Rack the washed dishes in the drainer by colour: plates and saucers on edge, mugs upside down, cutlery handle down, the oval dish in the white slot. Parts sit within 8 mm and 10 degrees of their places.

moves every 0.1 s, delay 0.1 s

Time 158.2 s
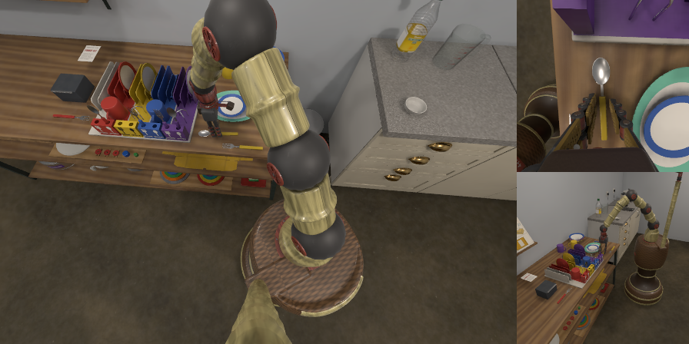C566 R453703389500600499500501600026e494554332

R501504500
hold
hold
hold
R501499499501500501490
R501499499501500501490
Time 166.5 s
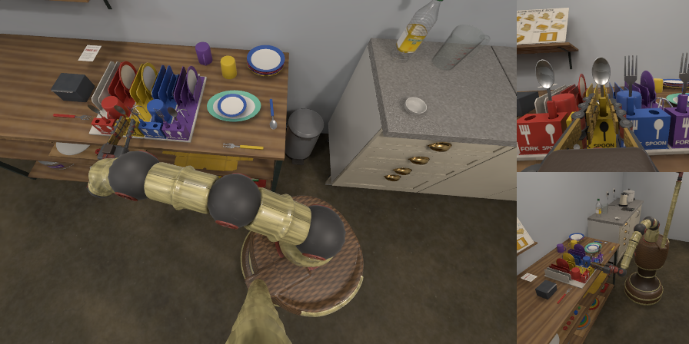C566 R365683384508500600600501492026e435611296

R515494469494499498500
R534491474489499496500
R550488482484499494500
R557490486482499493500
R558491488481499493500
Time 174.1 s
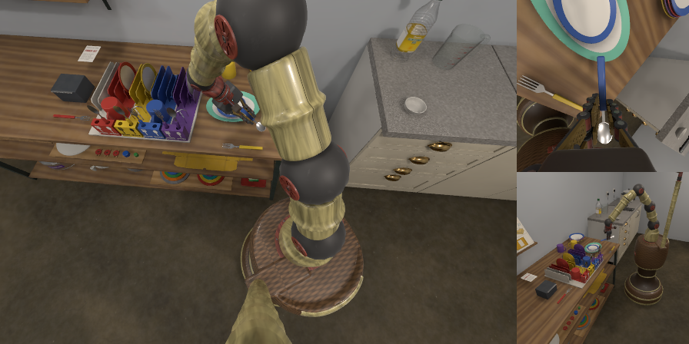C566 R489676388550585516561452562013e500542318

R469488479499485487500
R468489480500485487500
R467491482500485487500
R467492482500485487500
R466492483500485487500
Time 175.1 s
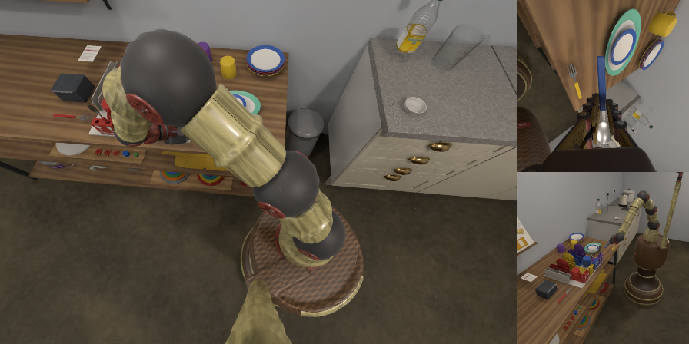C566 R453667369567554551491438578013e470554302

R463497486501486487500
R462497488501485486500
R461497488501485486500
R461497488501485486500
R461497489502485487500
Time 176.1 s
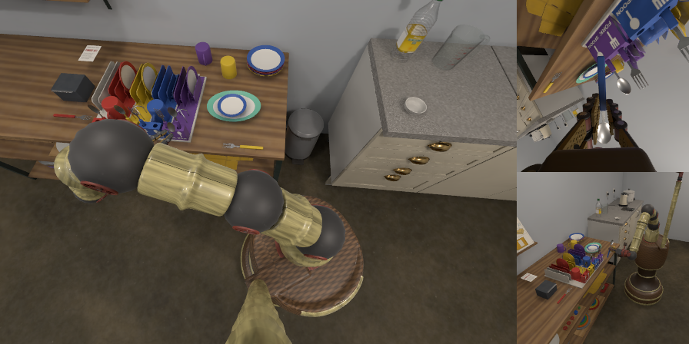C566 R411665357550520584428456554013e447575287

R459494503502485486500
R461491511502485486500
R469490521502486486500
R481488532501485486500
R493488540501485485500
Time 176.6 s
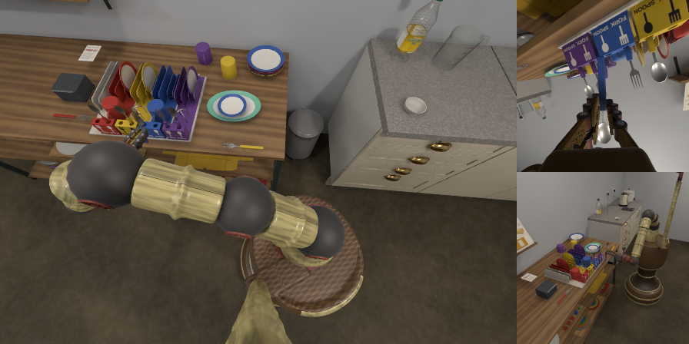C566 R392662362532507594409476533013e443581287

R500488544501485485500
R502495539501487486500
R502505531501488488500
R502510519501492492500
R503506509500496496500
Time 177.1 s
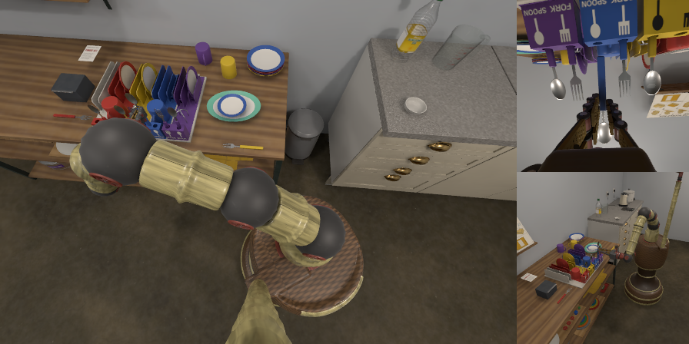C566 R390661380510500599401499510013e446579296

hold
hold
R502497500500500501500
hold
R501498500
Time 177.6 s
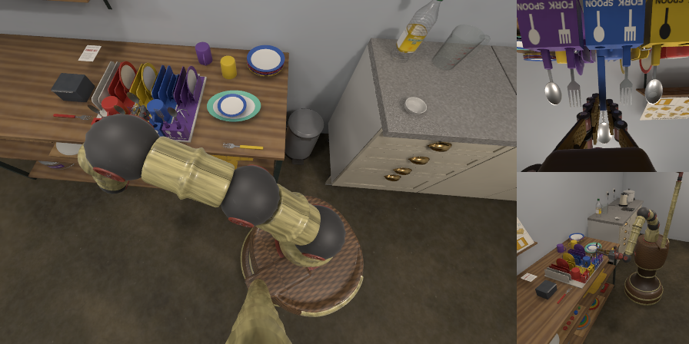C566 R390662382508500600400500508013e447579296

R502500500
R503503501500499500500
R503505501
R503505501500499500500
R502504500
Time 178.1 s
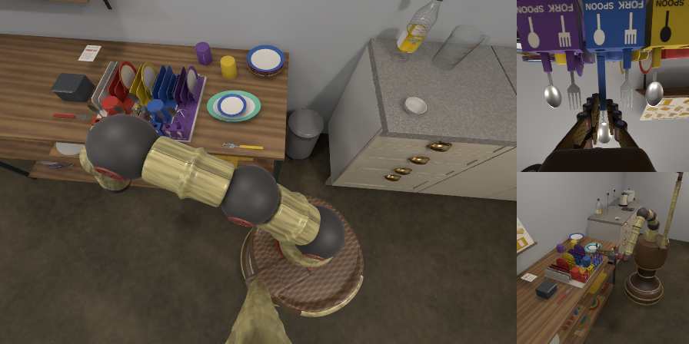C566 R391664382507500600400500507013e446580297

R502506500
R501512499
R501522499
R501529500
R501531500
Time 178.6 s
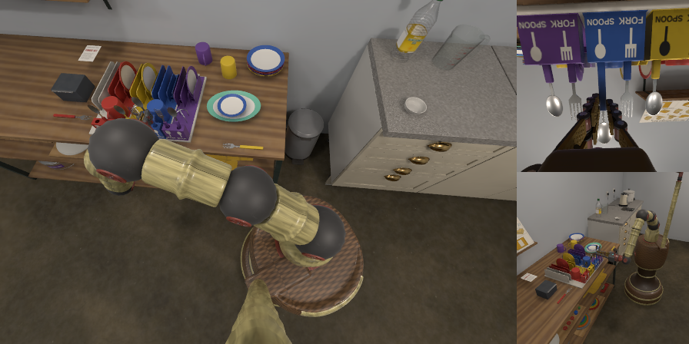C566 R390672382507500600400500507013e443587298

R501526500
R502519499
R502510499
R502503500
hold
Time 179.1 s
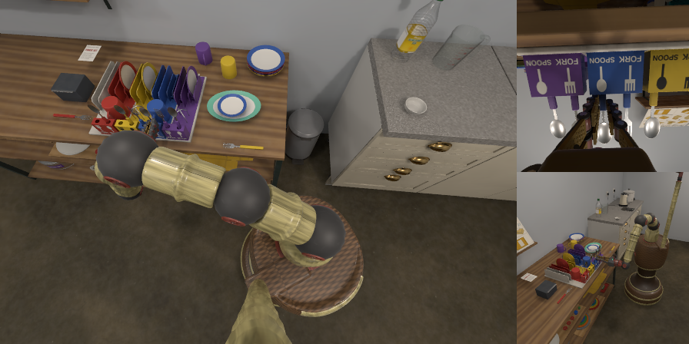C566 R391683382507500600400500507013e440594299

hold
hold
R501498499
hold
R502498499
R503497499
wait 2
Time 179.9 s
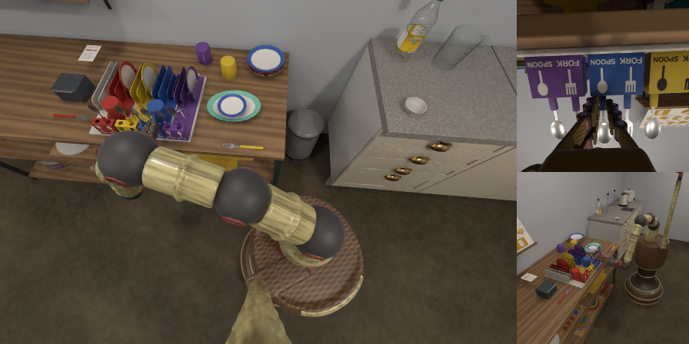C566 R391683382507500600400500507013e440593299

hold
R501498500500500501513
hold
hold
hold
hold
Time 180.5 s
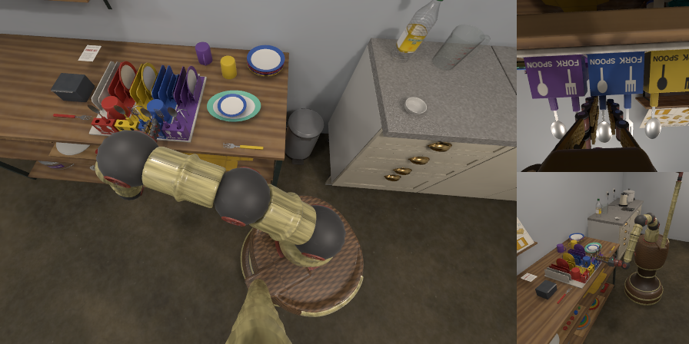C566 R391683383507500600400500507024e440593299

hold
R501498497
R501498486500501500500
R502497474499502501500
R507496469495507504500
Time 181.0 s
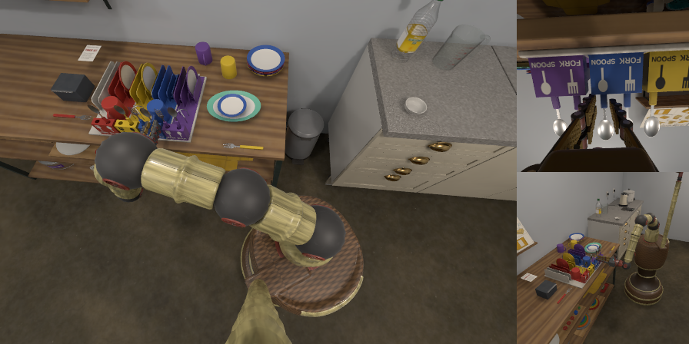C566 R391683377508501600400499508026e440593295

R516495472491512508500
R523495476489514510500
R527495480488514511500
R530495483488515511500
R532496486488515511500
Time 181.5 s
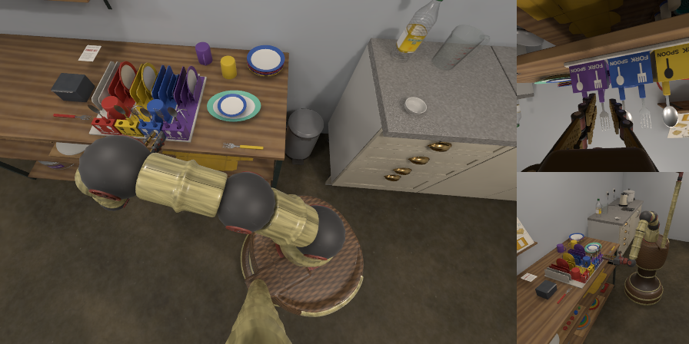C566 R400682367525519595405488528026e442584290

R533497490488515511500
R534498493489515511500
R535498497489515511500
R536499499489515511500
R536499501489515511500
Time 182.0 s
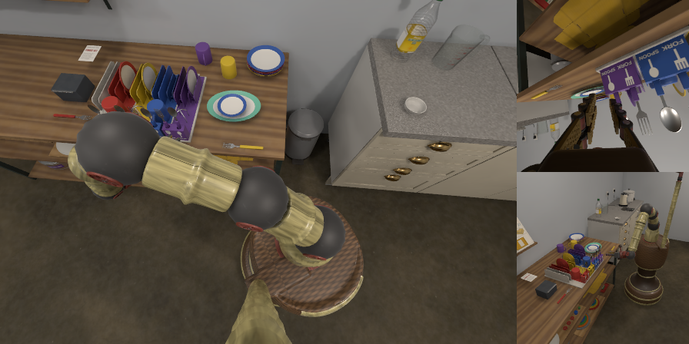C566 R419682363543545578420479556026e453568293

R535500501489515511500
R535501502489515512500
R535500504489514512500
R535500505489514511500
R535500505489514511500
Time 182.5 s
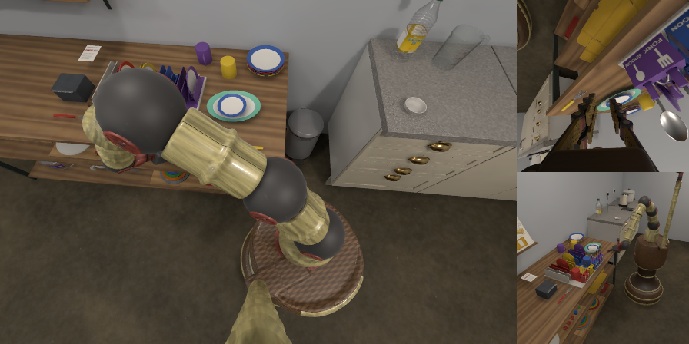C566 R434683364548565559438478575026e464559298

R535501505489514511500
R535501506490514512500
R535502506490515512500
R534502506490515511500
R534502506490514511500
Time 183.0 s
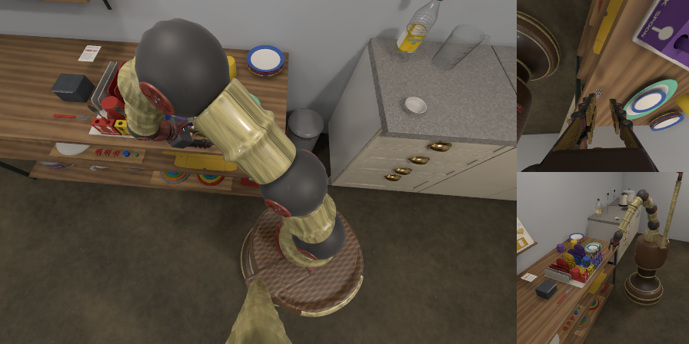C566 R452685367544585530466484593026e482548308

R535502506490514511500
R535503506490514512500
R535505507490514512500
R534507508490514511500
R533511508490514511500
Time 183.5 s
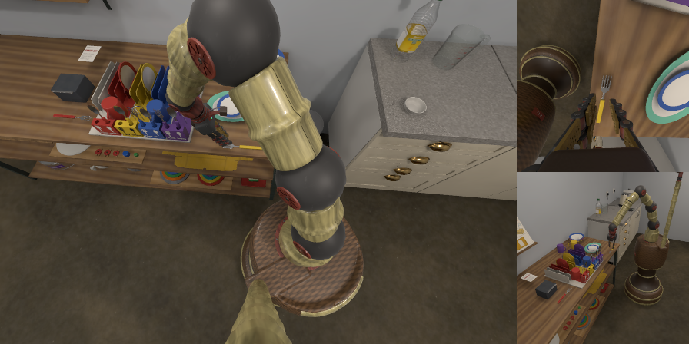C566 R469688371530595505492498600026e496544316

R529515508491513511500
R524518506493512510500
R514512503496507506500
hold
R500498499500500500500
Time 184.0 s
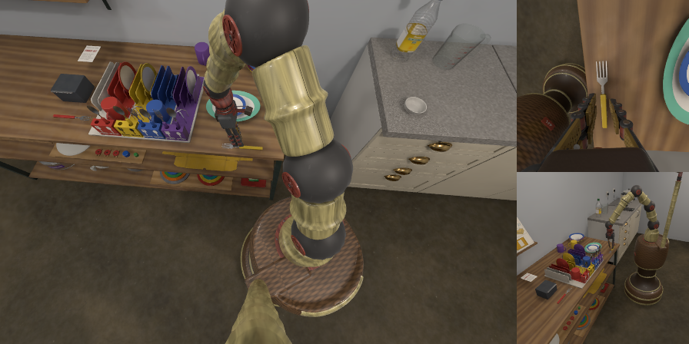C566 R478695373516598490508508599026e503546323

R501498499
R502500500
R504507500
R506514498500500499500
R507517497
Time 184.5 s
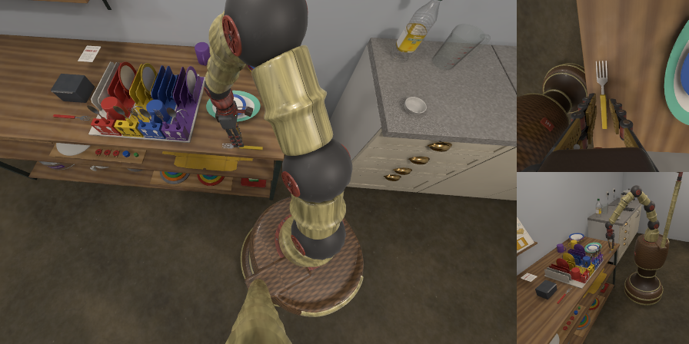C566 R479697373516598490508509599026e503546324

R506515498
R505513498500499500500
R503509499
R502504499
hold
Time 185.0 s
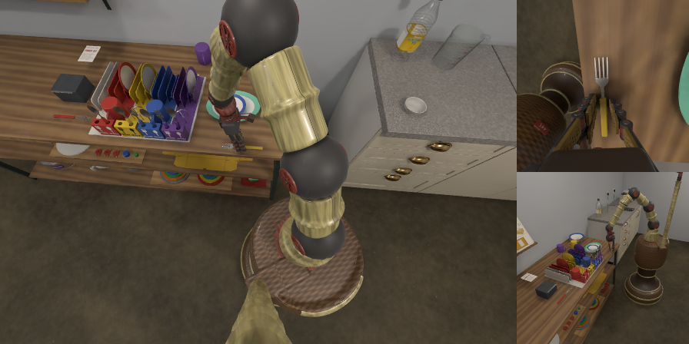C566 R481704373517598490507509599026e501550328

hold
R501499499500500500474
hold
hold
hold
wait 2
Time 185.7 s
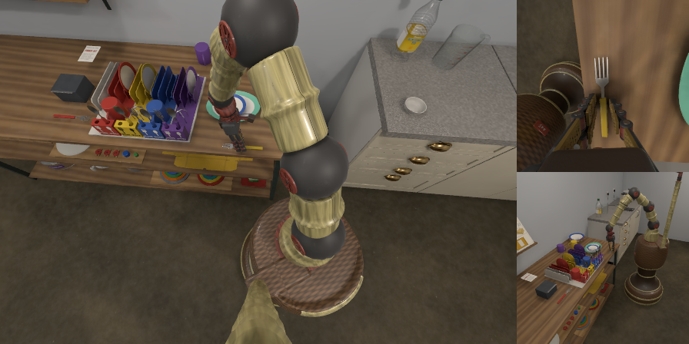C566 R481704372517598491507508599024e501550328

hold
hold
hold
hold
R499491499501501501500
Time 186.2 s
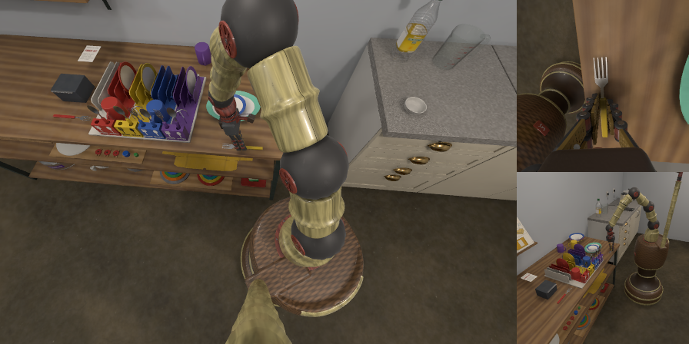C566 R481704372517598490507509599013e501550328

R494478498503503501500
R483468494507505503500
R468466488510508505500
R457468484513510507500
R453470483514511508500
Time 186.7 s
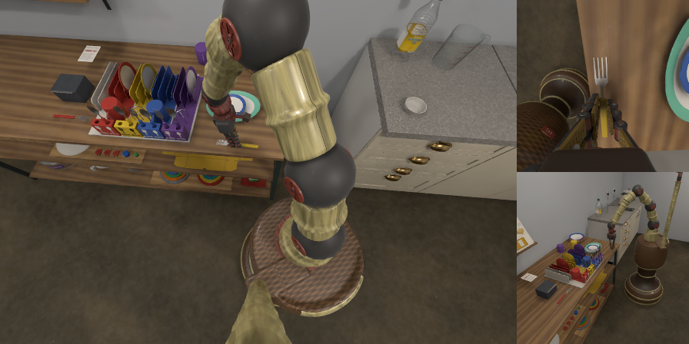C566 R471692369512599500516498599013e503541314

R453471484514511509500
R454472485513510510500
R454473487514510510500e498490474
R454475488514510510500e495494478
R453477490514510510500e491498481
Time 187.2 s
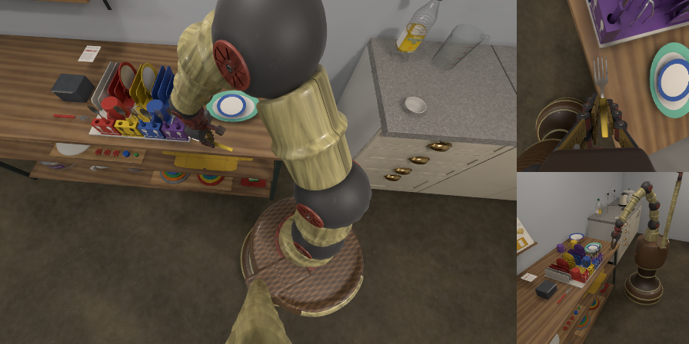C566 R447679362499597525536477591013e503535298

R452480493513510510500e488502485
R451482495513510511500
R451483497513511511500
R451484499513511511500
R452486501513510511500
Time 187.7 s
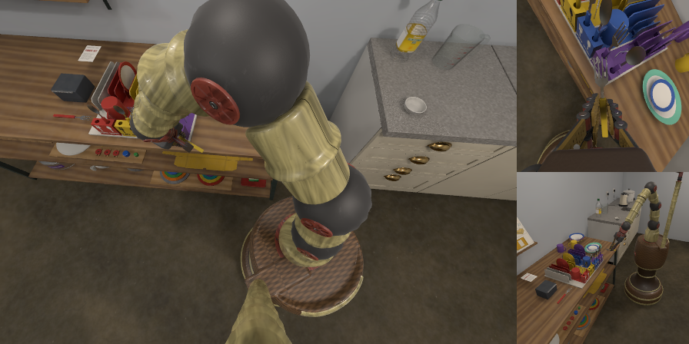C566 R422670359490587548556465575013e496537291

R452489503514510511500
R452490505514510512500
R452491506514510512500
R452492507513510512500
R453493509513510512500
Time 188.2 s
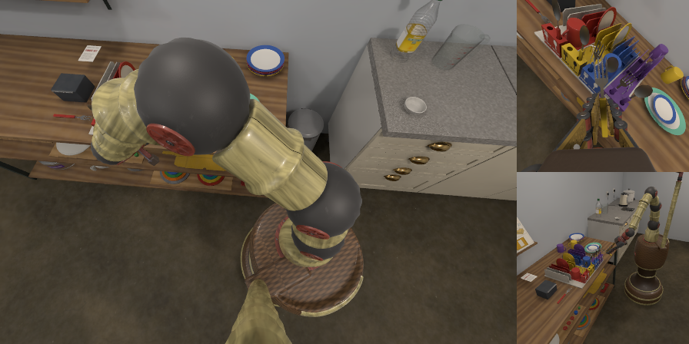C566 R397665361485571569575463555013e480547289

R454494510513510512500
R454495510513510513500
R455495511513510513500
R456494512513510512500
R456494513513510512500
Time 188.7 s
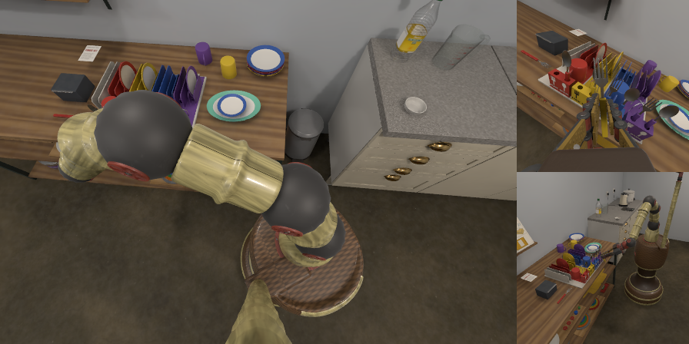C566 R372662366486551585590471532013e461564289

R457494515513510513500
R459494518513510513500
R468491524512510513500
R483490531512510513500
R499494534512509512500
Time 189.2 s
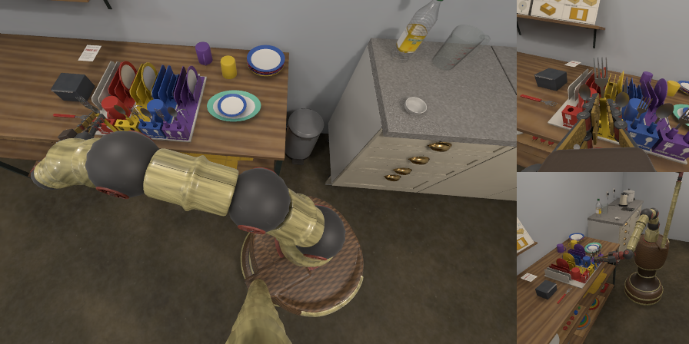C566 R352659375494530595599487510013e445586292

R510506529510507510500
R512511519507505507500
R508507508
hold
hold
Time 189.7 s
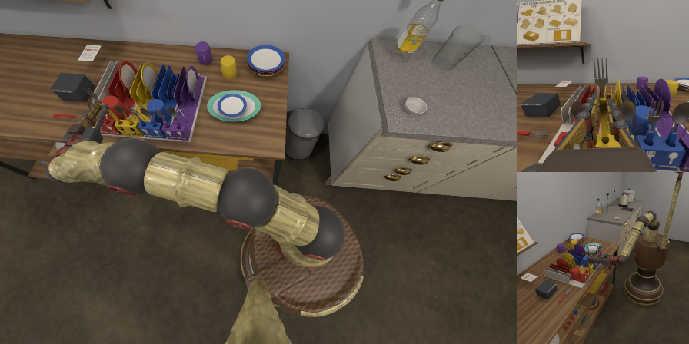C566 R354662385499518598600499501013e442595295

hold
hold
hold
R503498501
R503498501
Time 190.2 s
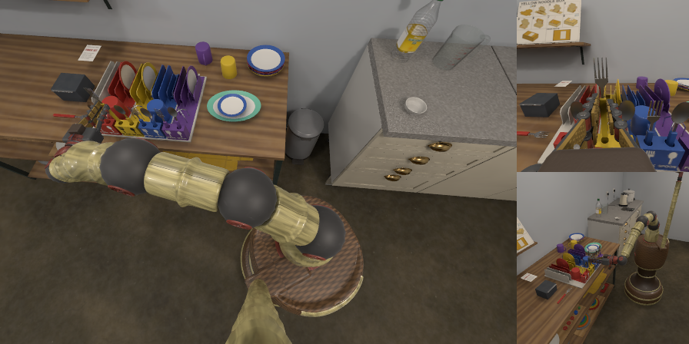C566 R354662385500518598600499500013e442595295

hold
hold
R502501500501498502500
R502503499501495503500
R503504499
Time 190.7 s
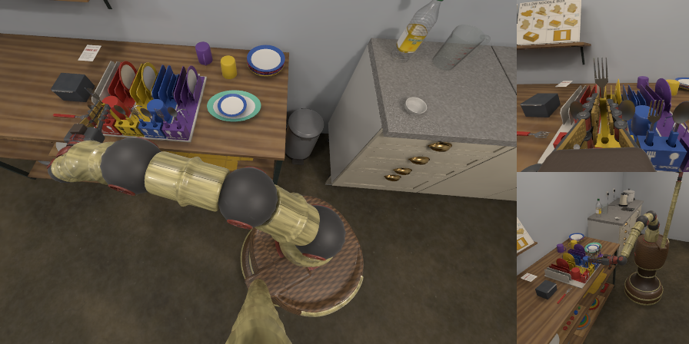C566 R354663385496517598600501504013e443594295

R502504499
R501505500
R501509500
R502516500
R502525499
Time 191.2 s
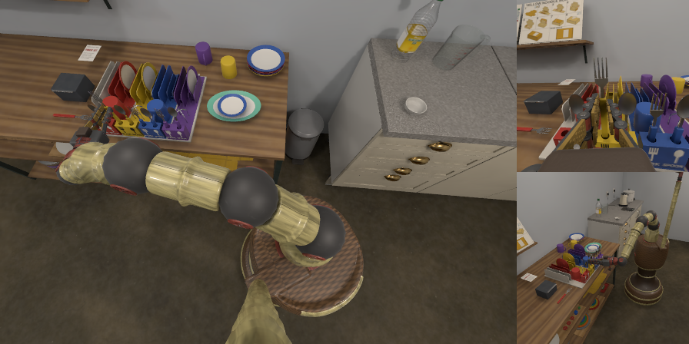C566 R354668385495517598600502505013e442597296

R502531499
R501530499500499500500
R501523500
R502515500
R502506500
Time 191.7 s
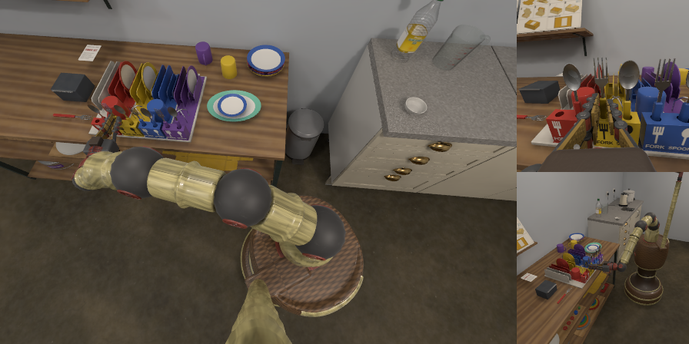C566 R354682385494517598600501505013e440606297

hold
hold
R502499499500500500513
hold
hold
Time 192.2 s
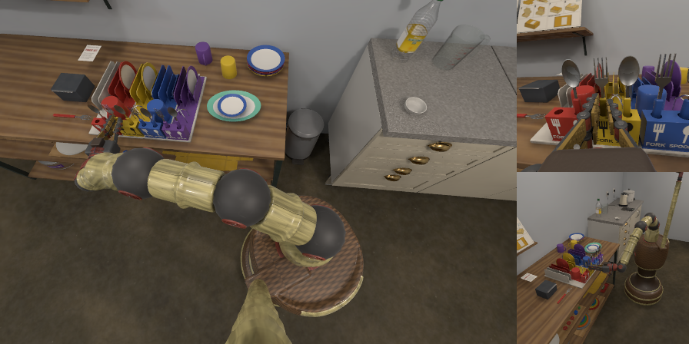C566 R354682385494517598600502506013e440607297

hold
hold
hold
R501495493
R501489480
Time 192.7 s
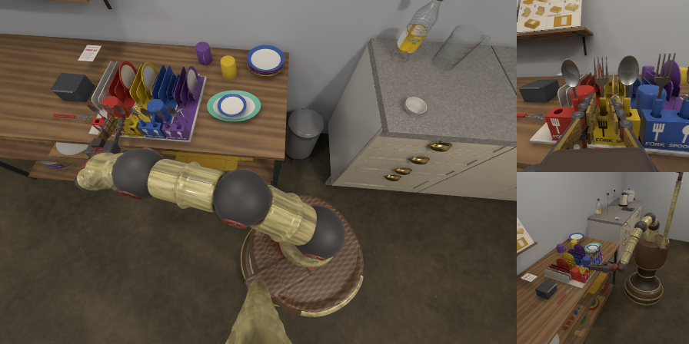C566 R354683385494517598600501505026e440606296

R502476473
R502460477
R503448487500501501500
R502443495
R501441498
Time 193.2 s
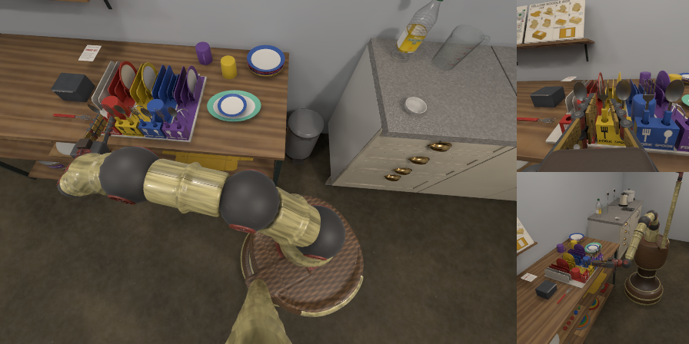C566 R355664376494517598600502505026e444592291

R501439499
R502450499
R502472499
R501493500
hold
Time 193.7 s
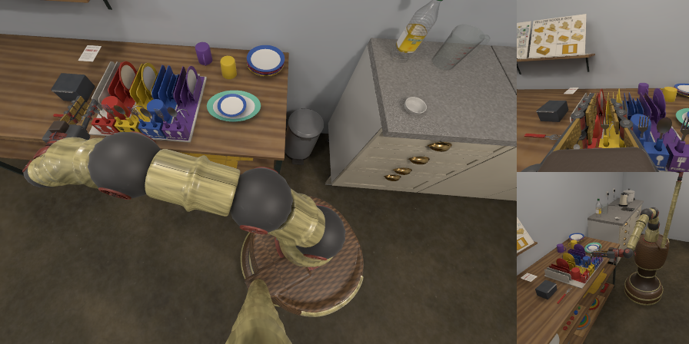C566 R354646376495517598600502505026e448582290

R501499500501500500500
hold
hold
B501501499
B503507497
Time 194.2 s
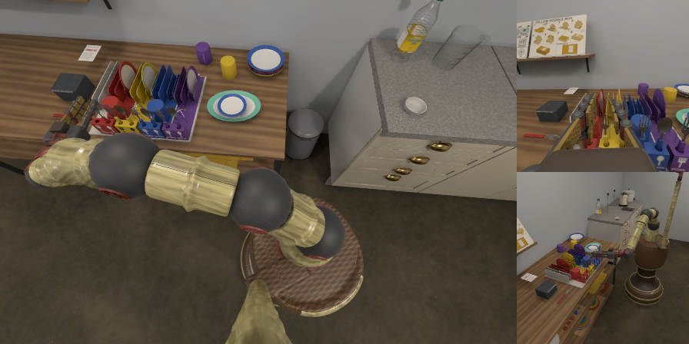C566 R354646376495516598600502505026e448582290

B508516494
B513526490
B517535487
B521543483
B524550480
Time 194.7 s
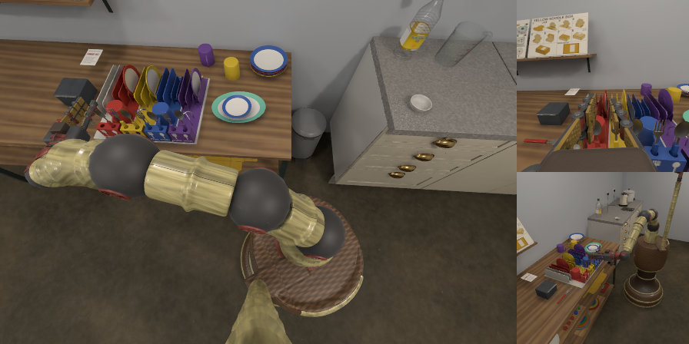C566 R353646376494517598600502505026e449583289

B527556478
B530560477
B532563475
B532565474
B532566474
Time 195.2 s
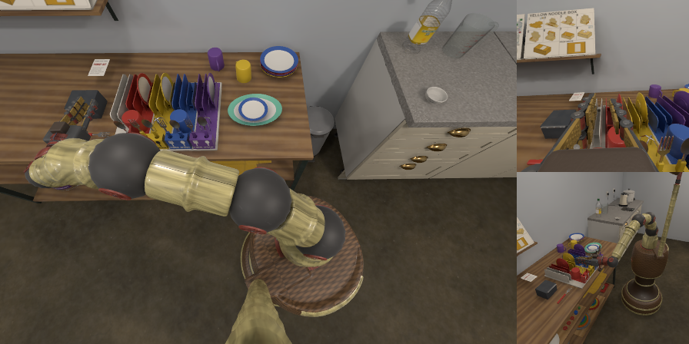C566 R354646376494517598600502505026e451582289

B532564475
B531561476
B528557478
B526552480
B522546482
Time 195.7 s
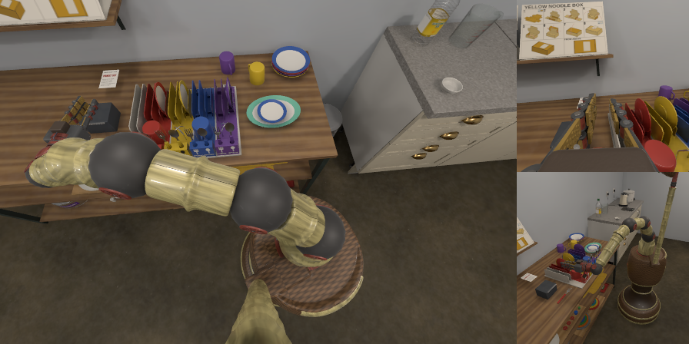C566 R355646376495517598600502505026e449581290

B519538485
B514530488
B510520492
B505511496
hold
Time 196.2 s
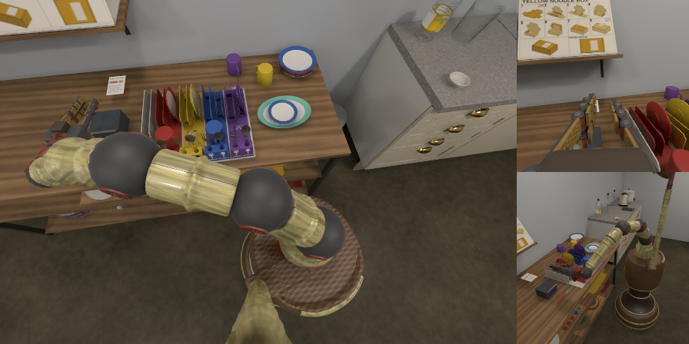C566 R356646376495517598600502505026e450581289

hold
hold
hold
R504500500500500500492
R522499502497500499500
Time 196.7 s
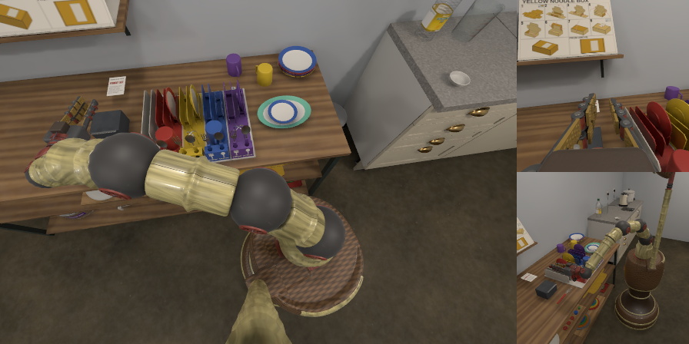C566 R355646376495517598600502505026e449582290

R543500505493500497500
R557500507488499496500
R560504507484500494500
R558507507483501493500
R556510508483501493500
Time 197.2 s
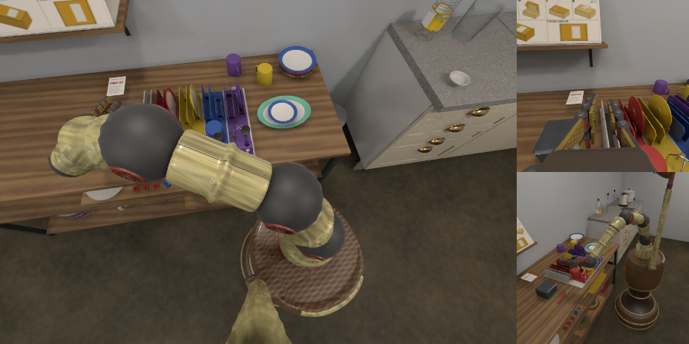C566 R379648379495536593600495507018e466563291

R557511508483500493500
R558509509483501494500
R558508509484501494500
R557509509484501494500
R557510509485502493500
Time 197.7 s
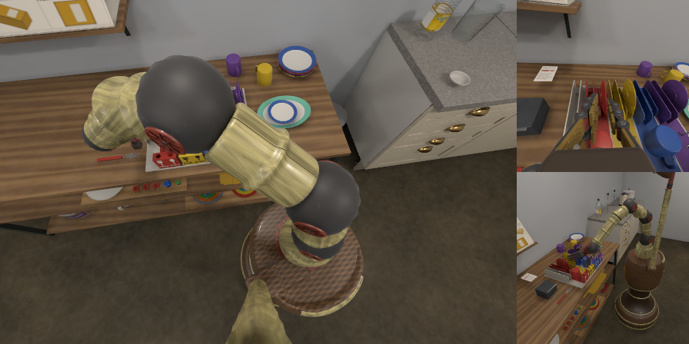C566 R408655384500561580598486510018e484549295

R557510509485502493500
R557511509486503493500
R558510509486503493500
R558510508487503493500
R557510508487503493500
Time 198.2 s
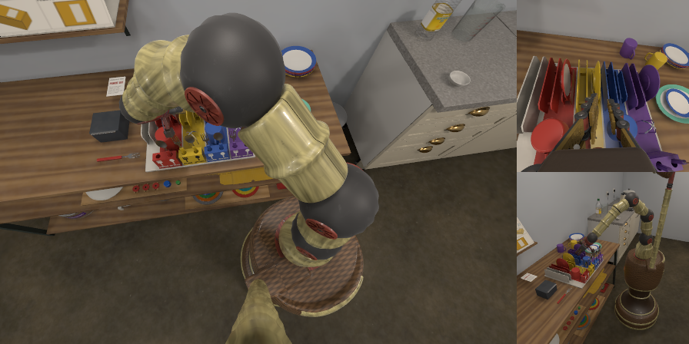C566 R436661388511577562597477512018e497542299

R557511509487504493500
R557510510487504493500
R557511509487504493500
R557511509487504493500
R557511510487505493500
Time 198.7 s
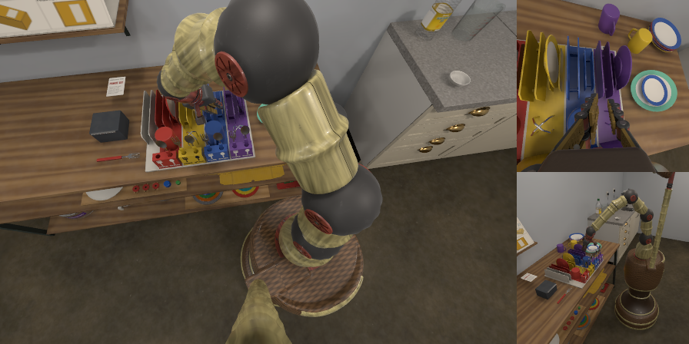C566 R464667393524588542594469512018e504540305

R557512511487505493500
R556513511486505494500
R556514511486504494500
R555515513487504494500
R552516515488504494500
